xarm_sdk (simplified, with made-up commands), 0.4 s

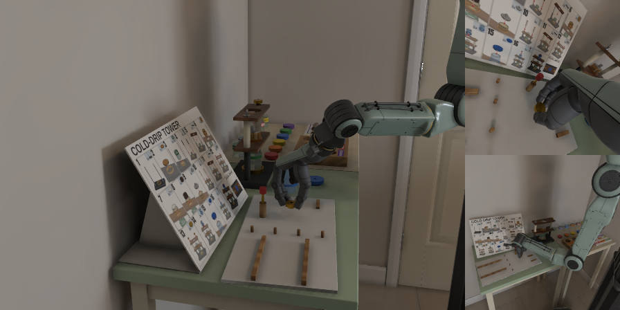R 533 -100 57, 0 0 -100, 41 -91 1, 22, tips 20 35 149, 31 76 150, 8 75 150, -14 50 69. Base. Camera 1053 879 529, -33 -89 -30, -94 35 -1
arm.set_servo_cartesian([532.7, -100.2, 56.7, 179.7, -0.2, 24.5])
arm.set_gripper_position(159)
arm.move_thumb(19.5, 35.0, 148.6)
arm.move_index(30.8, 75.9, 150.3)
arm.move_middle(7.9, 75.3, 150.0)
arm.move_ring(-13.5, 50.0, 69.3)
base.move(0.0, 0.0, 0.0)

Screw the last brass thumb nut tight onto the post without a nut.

arm.set_servo_cartesian([533.9, -132.8, 124.9, 179.7, -0.2, 40.8])
arm.set_gripper_position(44)
arm.move_thumb(20.5, 47.0, 145.6)
arm.move_index(29.9, 69.3, 148.3)
arm.move_middle(7.9, 70.8, 148.0)
arm.move_ring(-13.5, 52.2, 67.8)
base.move(-0.1, 0.0, 0.0)
